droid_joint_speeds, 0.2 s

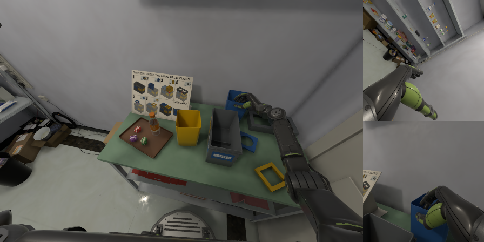R joints 38 29 -11 60 88 -36 -25, 698 -289 178, 47 59 -66, 85 -10 52, 17, tips 19 30 123, 21 65 125, 4 60 124, -13 57 120, -29 62 110. L joints 43 69 7 131 20 -108 141, 416 499 572, 98 17 -3, 17 -96 23, 96, tips 15 12 123, 21 -106 124, 4 -106 125, -13 -107 122, -28 -104 102. Torso joints 454. Base. Head 3 47. Camera 102 5 642, 68 3 -73, 5 -100 0

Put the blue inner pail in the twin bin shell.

[0.00, 0.00, 0.00, 0.00, 0.00, 0.00, 0.00, 0.76, -0.002, 0.018, 0.001, 0.000, -0.011, -0.002, 0.000, 0.000, 0.000, 0.006, 0.027, 0.000, 0.004, 0.006, 0.000, 0.00, 0.00, 0.00, 0.00, 0.00, 0.00, 0.00, 0.00, 0.000, 0.000, 0.000, 0.000, 0.000, 0.000, 0.000, 0.000, 0.000, 0.000, 0.000, 0.000, 0.000, 0.000, 0.000, 0.000, 0.000, 0.000, 0.00, 0.00, 0.00]
